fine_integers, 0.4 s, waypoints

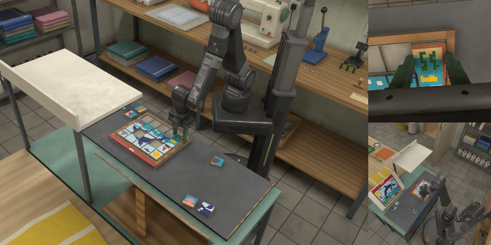R 337 252 49, -1 0 -100, -78 62 0, 47. Base. Camera 359 1421 1081, -2 -77 -63, -100 -2 6
33666,25162,4913,13601,-28256,-23,4709,0,0,0

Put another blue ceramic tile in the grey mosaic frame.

33636,25156,4322,13627,-28319,-16,6209,-13,1,0
